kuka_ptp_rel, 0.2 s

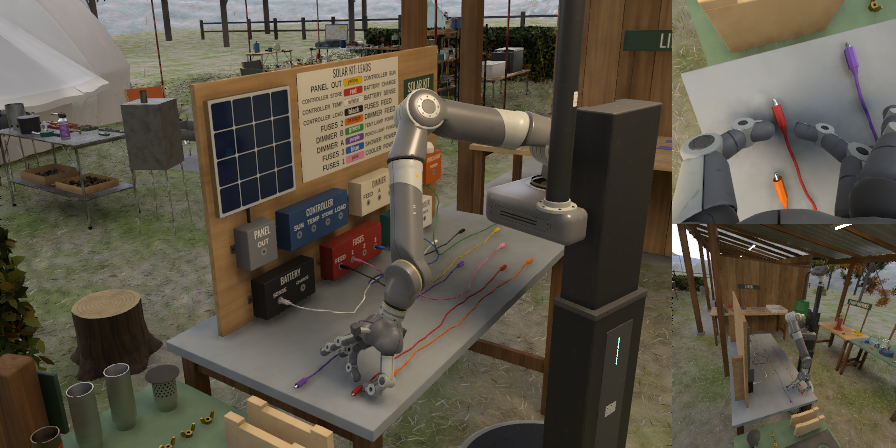R joints -64 69 32 101 71 -37 15, 87 632 16, 11 42 -90, 99 -5 11, 22, tips 0 -24 158, 30 124 157, 0 22 160, -30 125 157. Torso joints 896. Base. Camera -923 1364 851, 78 -53 -33, -57 -82 -4

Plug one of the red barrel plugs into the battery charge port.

PTP_REL {A1 -0.25, A2 0.89, A3 -0.15, A4 -0.71, A5 -0.43, A6 -0.22, A7 0.59}
GRIP(22.5)
